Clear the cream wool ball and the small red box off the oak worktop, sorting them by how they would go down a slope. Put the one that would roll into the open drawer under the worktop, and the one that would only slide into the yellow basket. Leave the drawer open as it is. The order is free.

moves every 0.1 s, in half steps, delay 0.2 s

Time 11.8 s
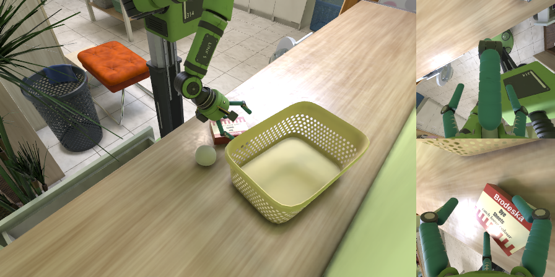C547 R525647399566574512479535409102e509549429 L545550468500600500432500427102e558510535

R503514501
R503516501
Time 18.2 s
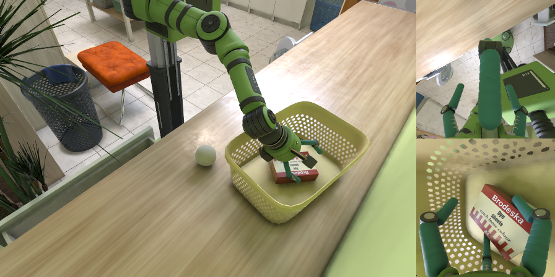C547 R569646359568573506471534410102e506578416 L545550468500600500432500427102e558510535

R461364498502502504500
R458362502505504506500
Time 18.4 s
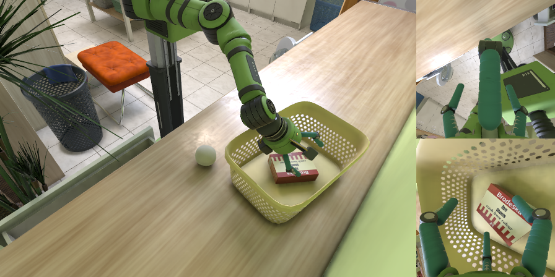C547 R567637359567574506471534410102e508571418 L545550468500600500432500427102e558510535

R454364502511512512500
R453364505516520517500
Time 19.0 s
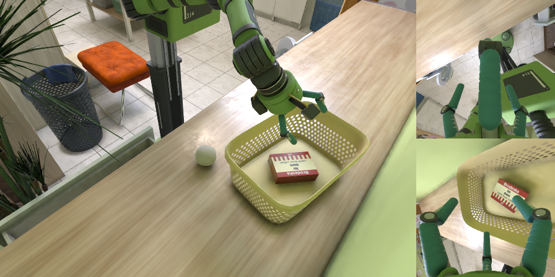C547 R557605360562578505460537416102e508551425 L545550468500600500432500427102e558510535

R394422517518536526500
R380446520517536527500e489450531
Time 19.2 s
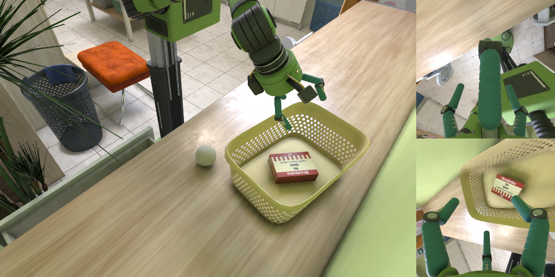C547 R552595360557582504451538422098e507546427 L545550469500600500432500427102e558510535

R367472522516536526500
R367492522515536524500e491462530
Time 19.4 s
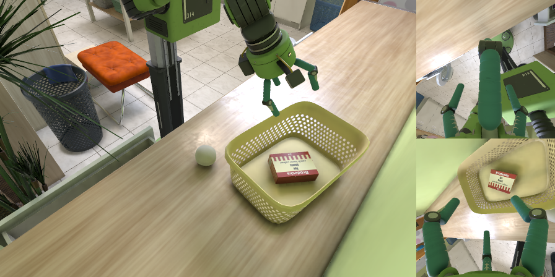C547 R544587362552586502440538429098e506541430 L545550469500600500432500427102e558510535

R400502516511526517500e483460520
Re474456511
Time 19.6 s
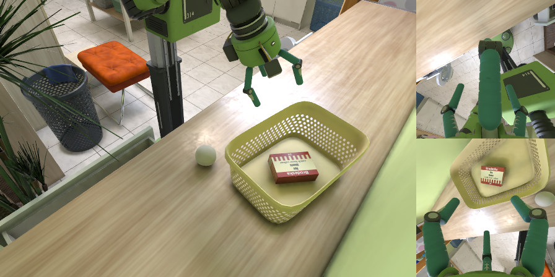C547 R534584363546589501431536437098e505537432 L545550468500600500432500427102e558510535

R480504504e465452502
Re461452498
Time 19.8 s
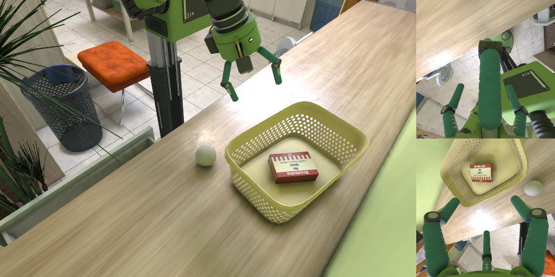C547 R524584365541591500424535445098e504534435 L545550469500600500432500427102e558510535

Re458452497
R492504502500502504497e459458499
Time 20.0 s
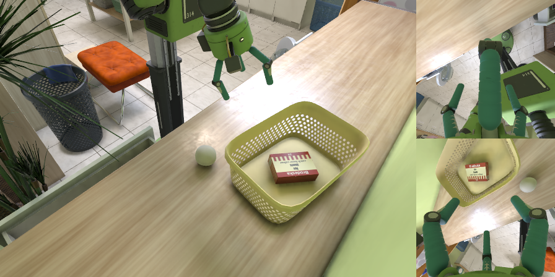C547 R522584365540592500422534447098e502531435 L545550469500600500432500427102e558510535

R461518507503514510500e473470505
R430538512507526517500
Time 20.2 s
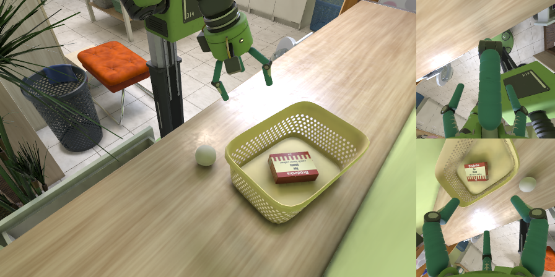C547 R522584365539592501422534447098e498527435 L546550468500600500432500427102e558510535

R414566513508534520500
R419590513508538523500
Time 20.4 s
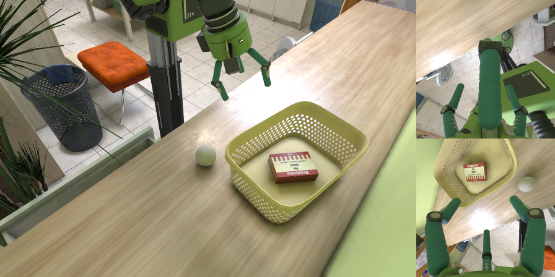C547 R520585366538593500421533448095e495524435 L545550468500600500432500426102e558510535

R436614511508540523500
R452628507506540524497
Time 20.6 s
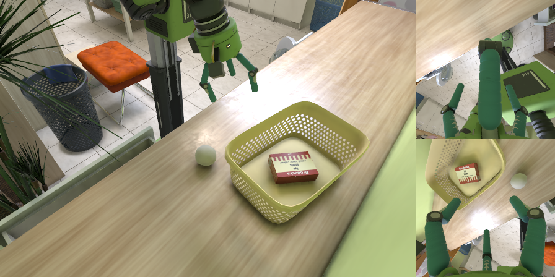C547 R513589367533594499415530457095e496523436 L545550469500600500432500427102e558510535

R463638506505538522500
R469640505502538521496
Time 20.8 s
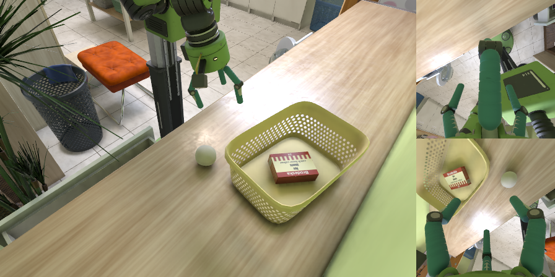C547 R507597368527596498409525467095e498526436 L545550469500600500432500427102e558510535

R471636504502536521500e539568484
R473626505501534520500e533566485
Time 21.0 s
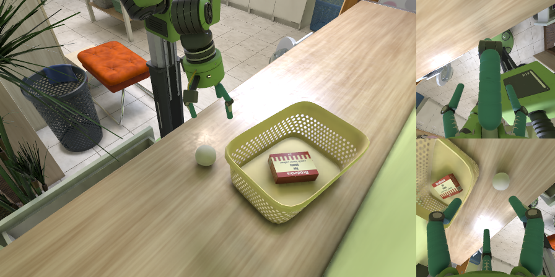C547 R504608368521598497405520477092e502531436 L545550469500600500432500427102e558510535

R480602504499528516500e525554487
R484576504499520512500
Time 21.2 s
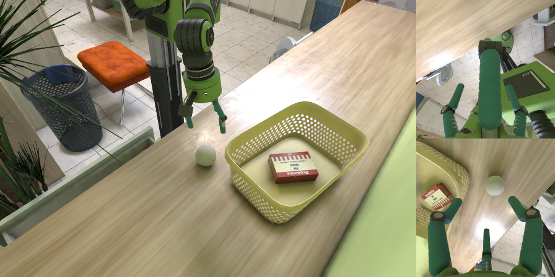C547 R502619369515599496402514487090e505536434 L545550468500600500432500427102e558510535

R492544502
hold
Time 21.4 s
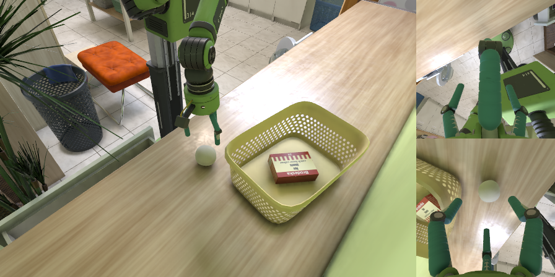C547 R500629369509599496401509496090e507541433 L545550468500600500432500427102e558510535

hold
hold
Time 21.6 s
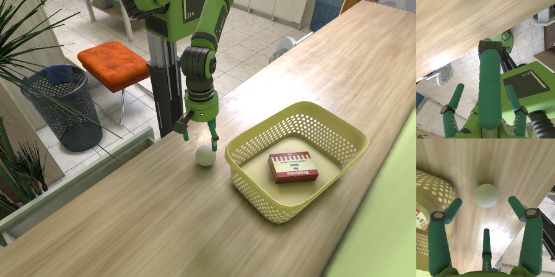C547 R499633369507600495400507500090e509544432 L545550468500600500432500427102e558510535

R500504500
R501522497
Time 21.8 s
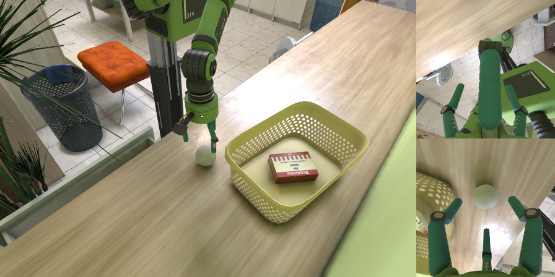C547 R499634369506600495400506501090e509544432 L545550469500600500432500427102e558510535

R502546495498502501500
R503568494
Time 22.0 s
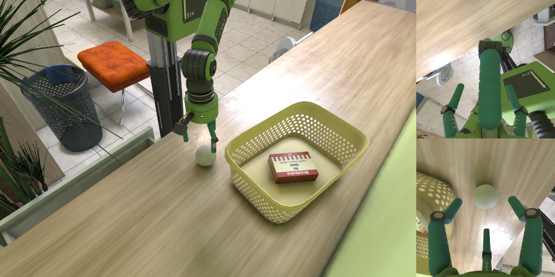C547 R499634369506600495400506501090e509544432 L545550469500600500432500427102e558510535

R504580491
R503576494499500498500
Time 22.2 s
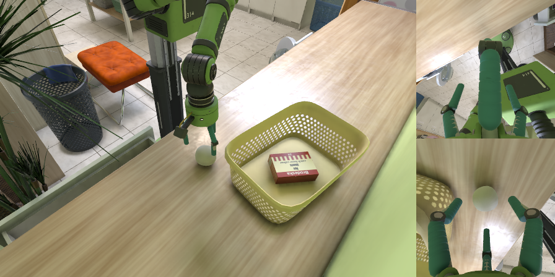C547 R499638369506600494400506501090e509546431 L545550469500600500432500427102e558510535

R504564495
R501540497
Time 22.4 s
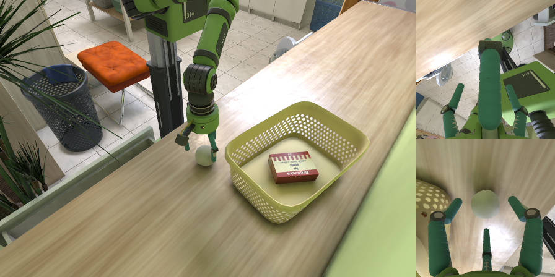C547 R499645368506600494400506501090e510549430 L545550469500600500432500427102e558510535

R502520499
hold
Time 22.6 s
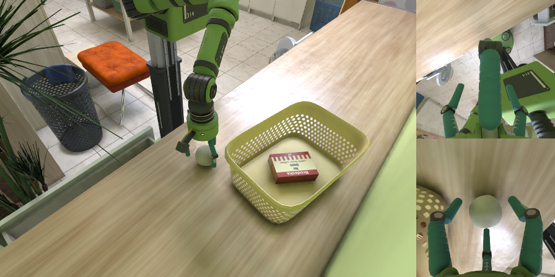C547 R500650368507600494400507501090e510553428 L545550468500600500432500427102e558510535

R500502500500500500461
hold
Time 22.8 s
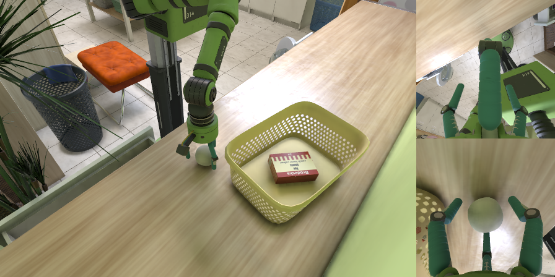C547 R500651368507600494400507501090e510554427 L545550468500600500432500427102e558510535

R500502500
hold
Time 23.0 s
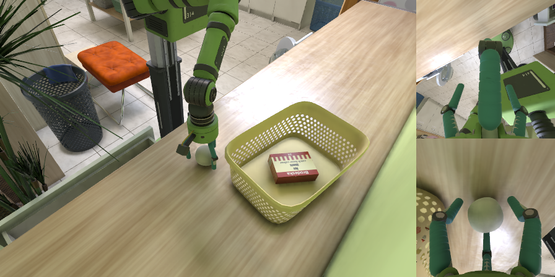C547 R500651368507600494400507501081e510554427 L545550469500600500432500427102e558510535

hold
hold
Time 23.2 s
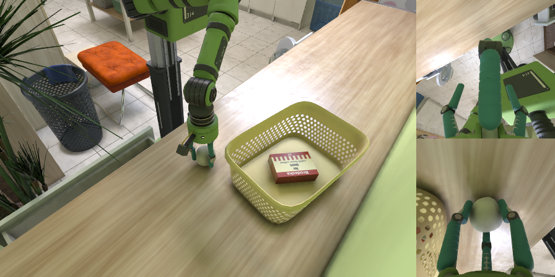C547 R500651368507600494400507501054e510554427 L545550469500600500432500427102e558510535

hold
hold
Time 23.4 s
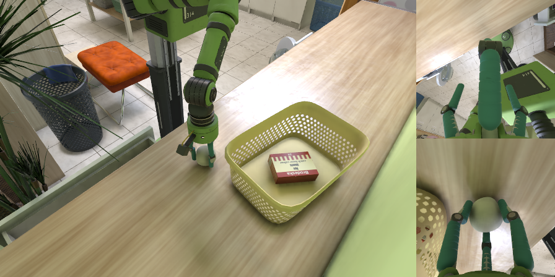C547 R500651368507600494400507501055e510554427 L545550469500600500432500427102e558510535

hold
R478480498500516500500
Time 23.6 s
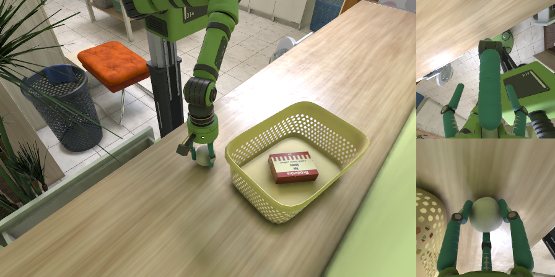C547 R500652368507600494400507501055e510554427 L545550469500600500432500427102e558510535

R454462495501534497500
R414452491502556495500
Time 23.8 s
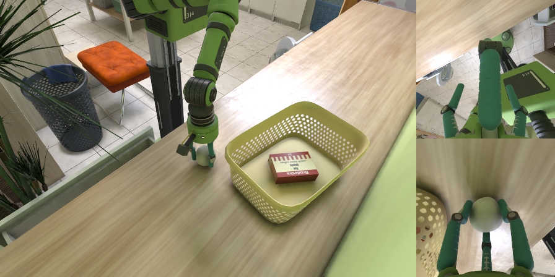C547 R500651368507600494400507501055e510554427 L545550469500600500432500427102e558510535

R384456491503570492500
R363472488504578491500
